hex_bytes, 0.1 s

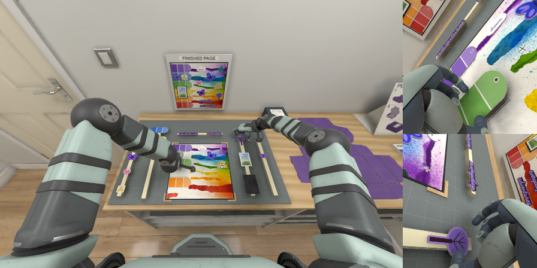R 224 641 511, 0 100 0, -82 0 57, 28, tips 13 11 91, 13 68 91, 5 36 62, -8 34 55. L -103 659 359, 1 100 0, 1 0 -100, 26, tips 13 -13 91, 13 -66 92, 5 -38 53, -9 -36 47. Base. Head 0 50. Camera 683, 0 77 64, 100 0 0

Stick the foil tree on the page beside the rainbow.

800800800800800800A468008008008008008008008008008008008008007FA806800800800DDE800800800800800800800800800800800800800800800800800
